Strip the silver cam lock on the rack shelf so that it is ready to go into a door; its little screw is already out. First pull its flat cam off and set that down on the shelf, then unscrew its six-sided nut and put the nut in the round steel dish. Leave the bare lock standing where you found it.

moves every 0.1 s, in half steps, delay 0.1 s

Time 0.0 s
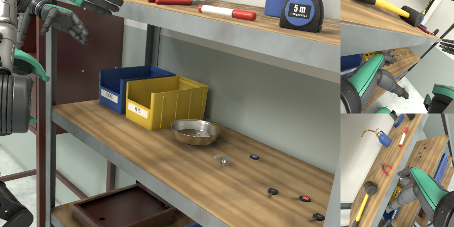C518 R463514512525521595589533469096t515488623i521606624m504606625r487607622l472604602e440558419 L431552566523546414403499474096t515512623i521394624m504394625r487393622l472396602e359598640

hold
Rm500498500
Ri498500500m500481499r500489501l500498501
Ri496500500m500456485r500458494l502476507
Ri495500500m502446462r502437467l506446496
Rm502461457r503451448l507440468
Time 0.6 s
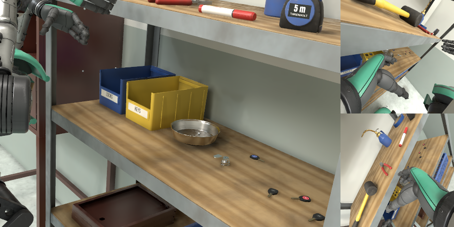C518 R463514512525521595589533469085t515488623i518605624m504570616r487575619l473587608e440558419 L431552566522546414403499474096t515512623i521394624m504394625r487393622l472396602e359598640

Ri498500500m502484470l505463455
Rl501490466
Rm500499494
Rm500500496r500500498l500502495
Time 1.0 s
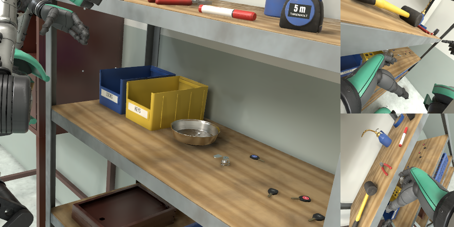C518 R463514512525521595589534469072t515488623i515605624m506544578r490539571l479538564e440558419 L431552566522546414403499474096t515512623i521394624m504394625r487393622l472396602e359598640

Rr500501496l501501497 Lm500502500
Rr500501496 Li498500500m500519499r500511501l500502501
Rr500500498l500500499 Li496500500m500544485r500542494l502524507
Rr500500499 Li495500500m502554462r502563467l506554496
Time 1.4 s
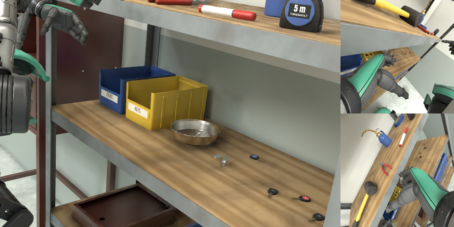C518 R463514512525521595589533469072t515488623i515606624m506544575r490540567l479539560e440558419 L431552566522546414403499474096t515512623i520394624m504408625r487402622l472398604e359598640

Lm502539457r503549448l507560468
Li498500500m502516470l505537455
Ll501510466
Lm500501494
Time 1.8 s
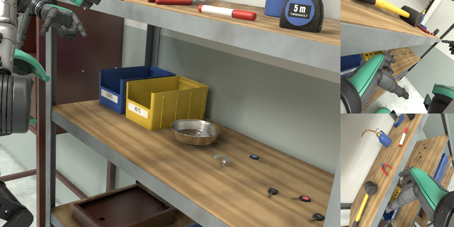C518 R463514512525521595589533469072t515488623i515606624m506544575r490540566l479539560e440558419 L431552566522546414403499474071t515512623i516395624m506456579r490460572l479463569e359598640

Li500501500m500500496r500499495l500499494
R507510493503500504500t500506502i500495502 L501502494498500500500t500494501i500506501
R520524485507500507500t500511502i500489502 L506504485496502501500t500489501i500511501
R531536479512498510500t500511501i500489501e544564507 L509506478494502501500t500488501i500514498
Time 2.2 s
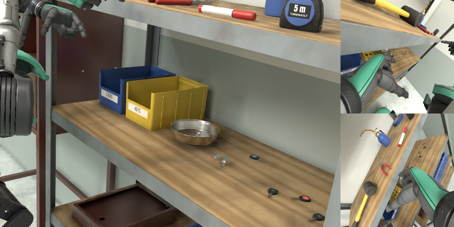C518 R464515511524520595589535470067t515491624i515602625m506544575r490540566l479539560e442559419 L431552565522545414403499474065t515508624i515399625m506456575r490460566l479461560e359598640

R537544478512498512500t500511500i500488500e490568489 L512506474492502499500t500489499i500514492
R536546474512498514500t500509499i500490499e441566475 L512508472490502500500t500489493i500513484
R536548472513500516500t500510500i500489500 L509508470490502500500t500487485i501511486
R546558470517498520500t500511500i500488500 L512510464488502500500t500490485i501510492
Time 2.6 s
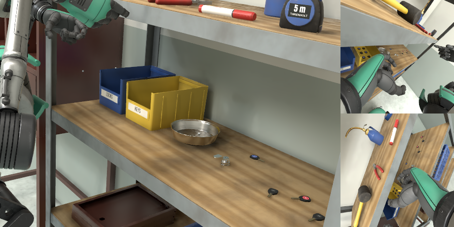C518 R471524507521513597586545475044t515505624i515586625m506544575r490540566l479539560e442573417 L433554560521540411403497476039t515492620i516420612m506456575r490460566l479461560e362600638

R560572468520498523500t500511500i500489500 L519516452484504501500t501492489i501510497
R570578469522496525500t500510500i500495500 L526520445480506501500t501489495i500506499
R575580472524496527500t500499500i500498500 L528522445480506501500t500496500i500501500
R578576480525498528500t501510498i501486497m500500498r500500498l500500498 L526524447480504499500t500494498i501508497m500500498r500500498l500499498
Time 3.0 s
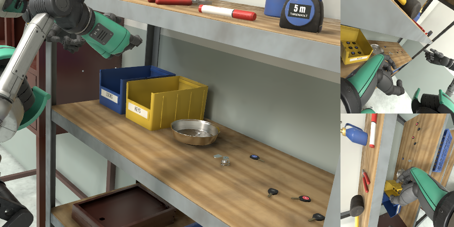C518 R483538501517502598578561485027t515518625i515575625m506544575r490540566l479539560e426588415 L437556550517529406402494480020t516479607i517430607m506456575r490460566l479461560e366604635

R579572487525498528500t500502500i500498500m500499500r499500500l501500500 L524526448478504499500t500500499i500502500m500500499r500501500l500499500
R583568497522498527500t500509499i500493499m500500499r500500499l501500500 L524528448478504501500t501499500m500500501
R588566506522498527500t499498500i499506501m500500501r500500501l500500501 L526528447478506501500t500498499i500502500m500500501r500500501l501500500
R592562516523498529500 L528528449480506499500t501490497i502510496m500500497r500499498l501500498
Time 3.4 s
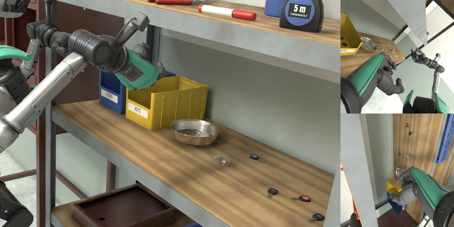C518 R500552499516487598565576499017t516524624i516568624m506543573r490540565l479539559e420593416 L442561539514515402402491485017t517477606i517432607m506456574r490460566l478461559e371612630

R593556526525498528500 L529528451480504499500t500499500i500499500m501500500r500499500l500501500
R592550534522498527500 L527526455480504501500i499495502m500500501e513548451
R591544540522498525500 L524524460478504501500r500500501l500500501e509546452
R590540546522498525500 L525522464478504501500e503540457
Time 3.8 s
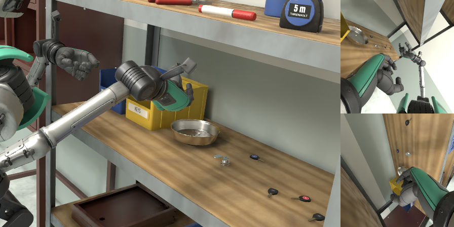C518 R519563504517474595549586515023t515520624i515573625m506543574r490540566l478539560e429590416 L447566528509500400401489491014t517474606i517433607m506457574r490459566l479461559e374621621

R591536552520498525500 L525522466480506501500
R590532557520496525500 L525520464480506499500
R588530559520496523500 L525522464478506499500
R589526561520498523500 L523520468480504501500
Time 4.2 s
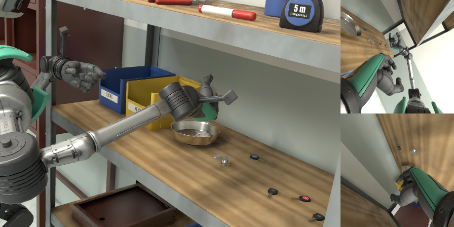C518 R537570515520463591533589530023t515520624i515573625m506543574r490540566l478539560e445586419 L452569521505485401401488497016t517475606i517432608m506456574r490460566l479461559e375628612

R587524561518498523500 L520516473484504501500
R571520554515498520500 L513512478488502500500
R553514542512500514500 L510508484490502502500
R530506526 L505504491
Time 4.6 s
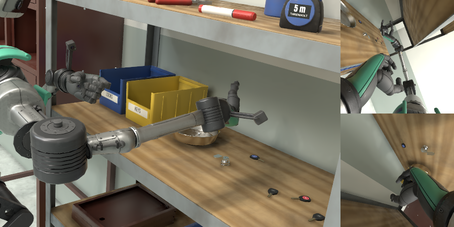C518 R553574525525455586520589541023t515520624i515573625m506543574r490540566l478539560e462580428 L455572516503474403401488501016t517475606i517432608m506456574r490460566l479461559e376632606

L501502496498500500500
hold
L498498500
hold
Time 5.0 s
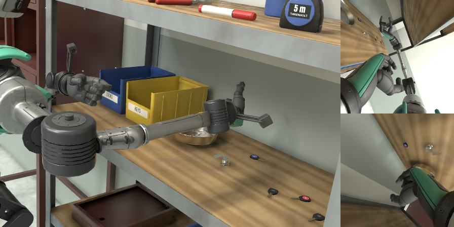C518 R556575527526454585519589543023t515520624i515573625m506543574r490540566l478539560e466578431 L456573515502472404401487501016t517475606i517432608m506456574r490460566l479461559e376633604

hold
hold
R498498502
hold
hold
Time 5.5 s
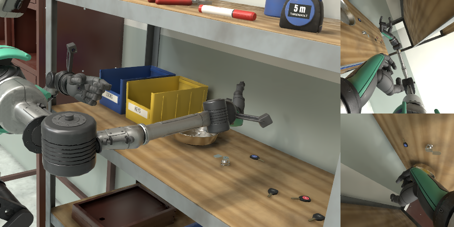C518 R556574528526454585519589543023t515520624i515573625m506543574r490540566l478539560e466578431 L456572515502472404401487501016t517475606i517432608m506456574r490460566l479461559e376633604

hold
R500502500 L500500500
L500502500
R500502500e500488500 Le489486506
Re500476500 Le483474509
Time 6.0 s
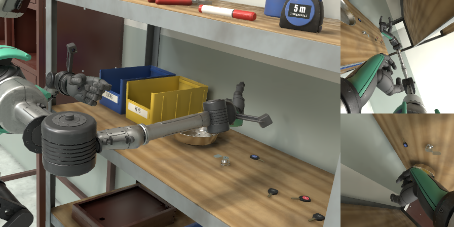C518 R556575528526454585519589542023t515520624i515573625m506543574r490540566l478539560e466578431 L456573515502472404401487501016t517475606i517432608m506456574r490460566l479461559e376633604

Re500466500 L498498500e477462510
R498504500500498502500e502462502 Le475460510
Re502454502 Le476454512
R500504500e503450504 Le476448514
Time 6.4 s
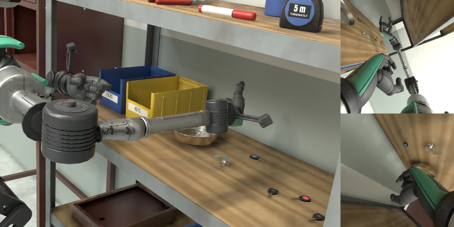C518 R556574528525453585518588543023t515520624i515573625m506543574r490540566l478539560e466572431 L456572515502473404401487501016t517475606i517432608m506456574r490460566l479461559e372627606

Re503448504 Le478442514
Re505444505 L498500500e478440514
Re505442507 Le481442509
Re507444509 Le480450501
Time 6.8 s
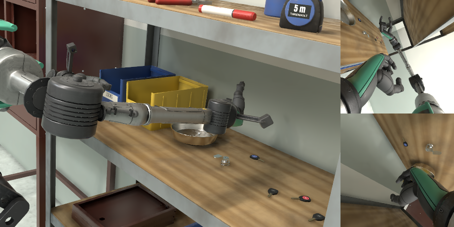C518 R556574528525453585518588543023t515520624i515573625m506543574r490540566l478539560e467561432 L456573515502473404401487501016t517475606i517432608m506456574r490460566l479461559e367615609

Re508448511 L500500500500502500500e478462489
Re508454511 Le476474479
R500498500e506460509 Le478484475
Re505466507 L498500500e480490477
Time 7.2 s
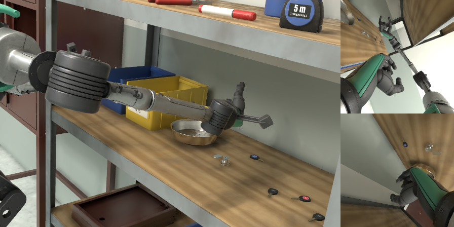C518 R556575528525453585518588543023t515520624i515573625m506543574r490540566l478539560e468551434 L456573515502473404401487502016t517475606i517432608m506456574r490460566l479461559e363607607

R500498500500502500500e503474506 Le485492482
Re503482504 L498498500
hold
hold
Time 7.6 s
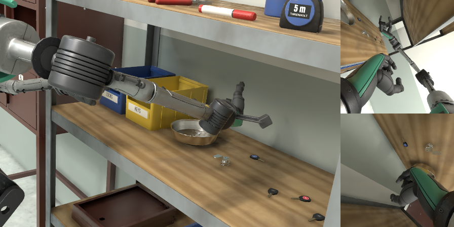C518 R555575528526453585518588543023t515520624i515573625m506543574r490540566l478539560e469545436 L456573515502473404401487501016t517475606i517432608m506456574r490460566l479461559e360605603

hold
L500496500498500500500
L503488506492500503500
L508478513481498511500e500496502
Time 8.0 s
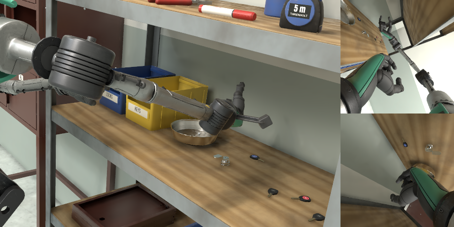C518 R556575528526454585518588543023t515520624i515573625m506543574r490540566l478539560e469545436 L456572515502472404401487502016t517475606i517432608m506456574r490460566l479461559e359605603

L514464522469496519500e501492506
L517454534456496527500e501492508
L524446547443498535500e502492510
L532444562432498543500e504492512
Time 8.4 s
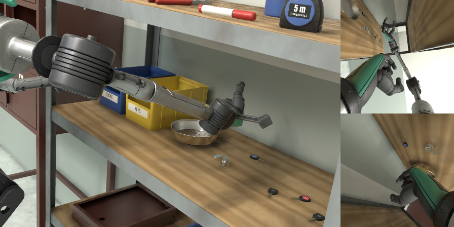C518 R556575528526453585518588543023t515520624i515573625m506543574r490540566l478539560e469544436 L459564521510450414404472505016t517475606i517432608m506456574r490460566l479461559e360604604

L538446573423498549500e504490514
L543456582413498554500
L547468590404500562500
L547486594397500565500
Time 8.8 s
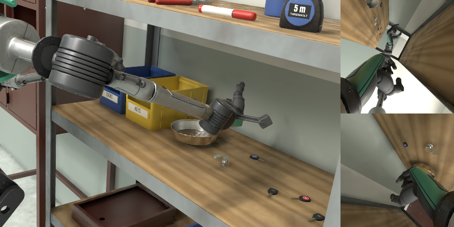C518 R556575528526453585518588543023t515520624i515573625m506543574r490540566l478539560e469544436 L469553538535419453419448528016t517475606i517432608m506456574r490460566l479461559e360602607

L545508592394502569500
L542528585392502572500
L534546572392500572500
L523562553392498574500
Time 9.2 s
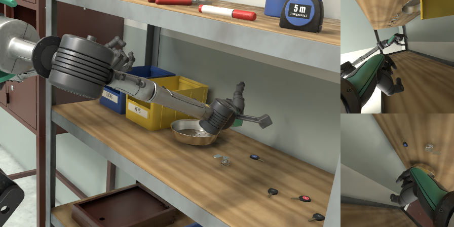C518 R555575528526453585518588543023t515520624i515573625m506543574r490540566l478539560e469544436 L479556558574434511447451569016t517475606i517432608m506456574r490460566l479461559e361599611

L510574537396498573500e502488512
L495578521402496572500e503482516
L483582511410492573500e503484516
L470580501418486572500e506486511
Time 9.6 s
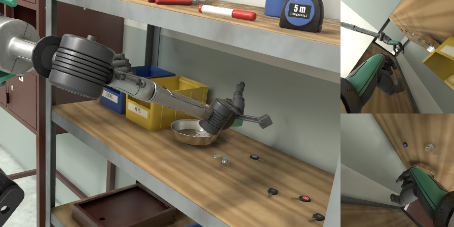C518 R556575528526453585518588543023t515520624i515573625m506543574r490540566l478539560e469544436 L481575567592499539461487591016t517475606i517432608m506456574r490460566l479461559e361596614

L461576496430482570500e506488509
L457566497447482563500e507490507
L458554501462482555500e507494503
L462540504476484542500e506498501
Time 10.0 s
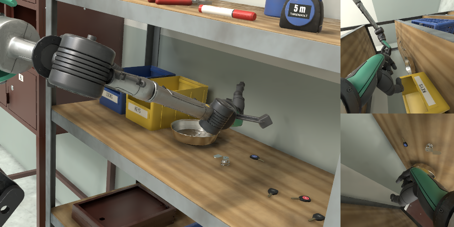C518 R556575528526453585518588543023t515520624i515573625m506543574r490540566l478539560e469544436 L473592566574557537451507587016t517475606i517432608m506456574r490460566l479461559e362594616

L472526502485488531500e506498499
L480518501491492520500e504498499
L490508502496496511500
L496502501499498504500
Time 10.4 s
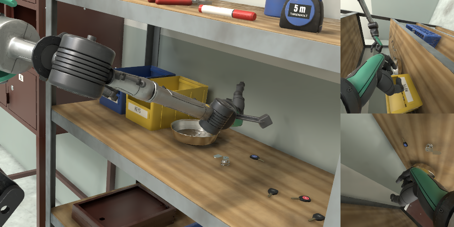C518 R556575528526453585518588543023t515520624i515573625m506543574r490540566l478539560e469544436 L466598567558574536442506582016t517475606i517432608m506456574r490460566l479461559e363594616

hold
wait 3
R500498502500500502500
R505494507503504506500
R513488516506508513500
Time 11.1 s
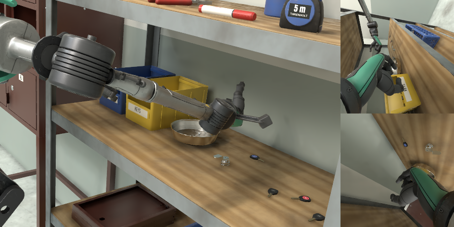C518 R556575528526454585518588543023t515520624i515573625m506543574r490540566l478539560e469544436 L466598567557574536442505581016t517475606i517432608m506456574r490460566l479461559e363593616

R519482527511512520500e508502515
R524480537517516530500e511504519
R528482546523518541500e516502524
R527484556528522550500e519504531
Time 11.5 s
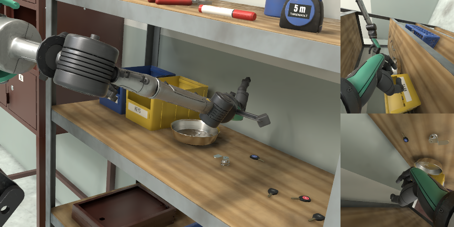C518 R560572532539452579509587549023t515520624i515573625m506543574r490540566l478539560e471544438 L466598567557574536442505581016t517475606i517432608m506456574r490460566l479461559e363594616

R522494565532524560500e522510535
R515506570535524569500e522514539
R506522576537524579500e523522543
R496536576538526587500e518528540
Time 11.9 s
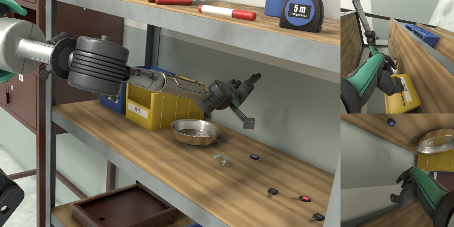C518 R566571545569459560485573567023t515520624i515573625m506543574r490540566l478539560e476546445 L466598567557574536442505581016t517475606i517432608m506456574r490460566l479461559e363593616

R493554558537532593500
R503566516530540599500
R514578461520548598500e501528508
R518574420508550592500e493522491
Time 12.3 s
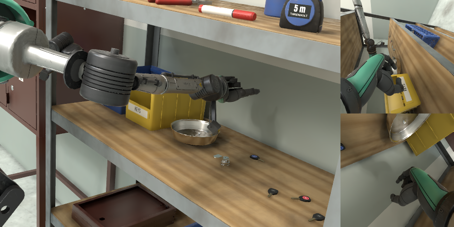C518 R567583555594503535467536587023t515520624i515573625m506543574r490540566l478539560e479553453 L466598567557574536442505581016t517475606i517432608m506456574r490460566l479461559e363594616

R503574402502544587500e489520483
R483558407501536581500e489512480
R465546420502526577500e489508480
R454532436503518570500e492510485
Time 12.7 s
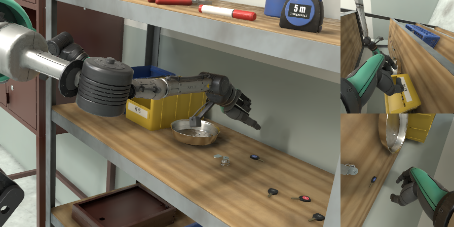C518 R567600536581559507481515597023t515520624i515573625m506543574r490540566l478539560e477556450 L466598567557574536442505581016t517475606i517432608m506456574r490460566l479461559e363593616

R450516451503512560500e492502485
R451506461504506552500e492502487
R457498470505502542500e494502491
R467496481505500530500e495502493
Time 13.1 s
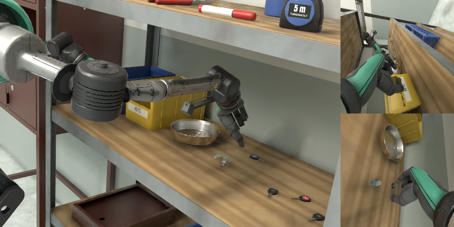C518 R556606525548588503486505599023t515520624i515573625m506543574r490540566l478539560e475557446 L466598567557574536442505581016t517475606i517432608m506456574r490460566l479461559e363594616

R480496489503500518500e497502496
R491496495502500510500
hold
R500498500
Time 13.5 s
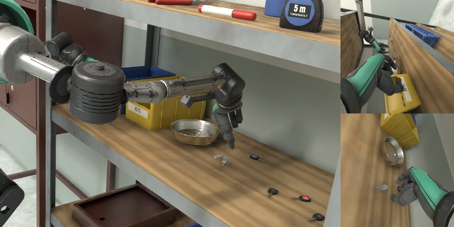C518 R550606522534594505486500599023t515520624i515573625m506543574r490540566l478539560e474558445 L466598567557574536442505581016t517475606i517432608m506456574r490460566l479461559e363594616

hold
hold
hold
R498518502
R499536504
